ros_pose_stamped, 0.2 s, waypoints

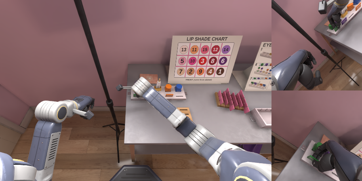R 550 -11 42, -1 0 -100, 100 0 -1, 3, tips 15 36 124, 24 54 125, 6 54 126, -10 43 56, -22 42 51. L 402 228 97, 0 0 -100, -98 20 0, 11, tips 17 -29 107, 17 -65 108, 6 -43 74, -10 -40 66, -22 -39 59. Base. Head 0 53. Camera 107 1 662, 60 0 -80, 0 -100 0
right_pose: {position: {x: 0.5500, y: -0.0112, z: 0.0423}, orientation: {x: -0.709, y: -0.706, z: 0.004, w: 0.000}}
right_gripper: {position: 0.0034}
right_thumb: {thumb_x: 0.0147, thumb_y: 0.0359, thumb_z: 0.1242}
right_index: {index_x: 0.0239, index_y: 0.0544, index_z: 0.1251}
right_middle: {middle_x: 0.0063, middle_y: 0.0544, middle_z: 0.1255}
right_ring: {ring_x: -0.0105, ring_y: 0.0431, ring_z: 0.0557}
right_little: {little_x: -0.0219, little_y: 0.0417, little_z: 0.0508}
left_pose: {position: {x: 0.4024, y: 0.2280, z: 0.0972}, orientation: {x: 0.633, y: -0.774, z: 0.000, w: 0.000}}
left_gripper: {position: 0.0107}
left_thumb: {thumb_x: 0.0173, thumb_y: -0.0286, thumb_z: 0.1065}
left_index: {index_x: 0.0174, index_y: -0.0654, index_z: 0.1077}
left_middle: {middle_x: 0.0063, middle_y: -0.0432, middle_z: 0.0742}
left_ring: {ring_x: -0.0098, ring_y: -0.0403, ring_z: 0.0662}
left_little: {little_x: -0.0215, little_y: -0.0389, little_z: 0.0594}
base: {forward: 0.0000, left: 0.0000, turn_left: 0.000}
head: {pan: 0.002, tilt: 0.920}

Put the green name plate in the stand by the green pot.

right_pose: {position: {x: 0.5500, y: -0.0118, z: 0.0456}, orientation: {x: -0.712, y: -0.702, z: 0.004, w: -0.001}}
right_gripper: {position: 0.0057}
right_thumb: {thumb_x: 0.0149, thumb_y: 0.0359, thumb_z: 0.1239}
right_index: {index_x: 0.0238, index_y: 0.0558, index_z: 0.1250}
right_middle: {middle_x: 0.0065, middle_y: 0.0567, middle_z: 0.1255}
right_ring: {ring_x: -0.0102, ring_y: 0.0426, ring_z: 0.0557}
right_little: {little_x: -0.0213, little_y: 0.0412, little_z: 0.0516}
left_pose: {position: {x: 0.4026, y: 0.2275, z: 0.0972}, orientation: {x: 0.632, y: -0.775, z: 0.000, w: 0.000}}
left_gripper: {position: 0.0105}
left_thumb: {thumb_x: 0.0172, thumb_y: -0.0294, thumb_z: 0.1065}
left_index: {index_x: 0.0172, index_y: -0.0654, index_z: 0.1076}
left_middle: {middle_x: 0.0062, middle_y: -0.0435, middle_z: 0.0733}
left_ring: {ring_x: -0.0099, ring_y: -0.0401, ring_z: 0.0658}
left_little: {little_x: -0.0211, little_y: -0.0394, little_z: 0.0591}
base: {forward: -0.0002, left: 0.0002, turn_left: -0.001}
